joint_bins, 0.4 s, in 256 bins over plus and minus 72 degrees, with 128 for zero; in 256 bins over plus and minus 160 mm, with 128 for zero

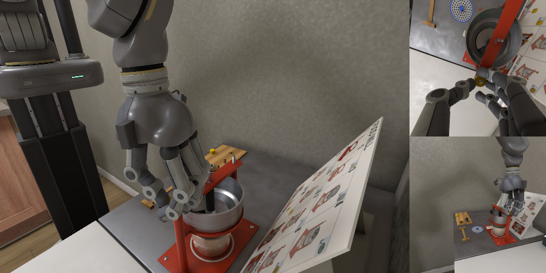R joints 3 47 12 89 -24 48 -26, 685 67 192, 6 3 -100, 89 45 6, 19, tips 0 -16 173, 30 6 173, 0 26 178, -30 6 173. Torso joints 899. Base. Camera 943 -73 426, -69 59 -41, 67 74 -5

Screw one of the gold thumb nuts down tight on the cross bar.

122 127 121 129 133 126 152 4 128 128 128 128 128 128 128 128 128 128 128 128 128 128 128 128
